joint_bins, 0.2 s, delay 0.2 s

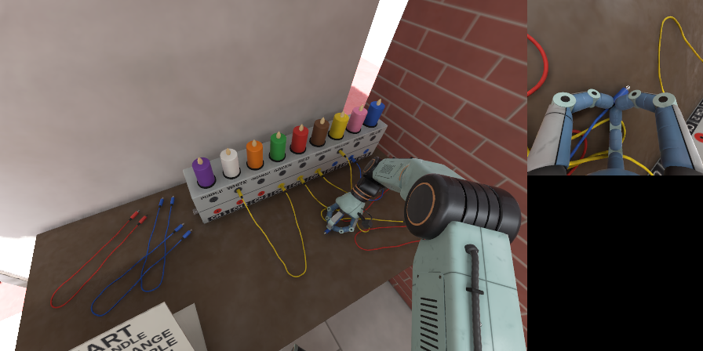R joints -14 59 68 20 76 -94, 445 212 7, -55 23 -80, -4 95 30, 6, tips 0 -12 132, 8 5 130, -10 6 132. Torso joints 270. Base. Head 30 51. Camera 38 248 714, 54 32 -78, 51 -86 0

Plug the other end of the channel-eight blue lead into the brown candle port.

128 123 130 128 130 129 0 128 129 128 127 128 128 129 128 128 128 128 128 128 128 128
